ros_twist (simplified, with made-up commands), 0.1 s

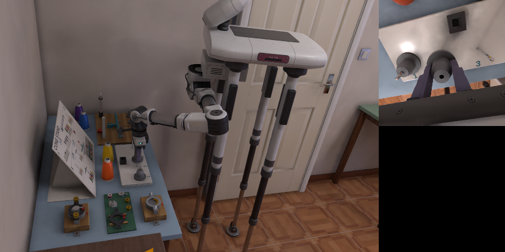R 511 210 81, 0 1 -100, 25 -97 -1, 33. Base. Camera 409 1511 998, -8 -87 -49, -99 3 11

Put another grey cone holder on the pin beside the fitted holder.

twist: {linear: {x: 0.000, y: 0.000, z: -0.074}, angular: {x: 0.00, y: 0.00, z: 0.00}}
gripper: {position: 0.001}
cmd_vel: {linear: {x: 0.000, y: 0.000}, angular: {z: 0.00}}
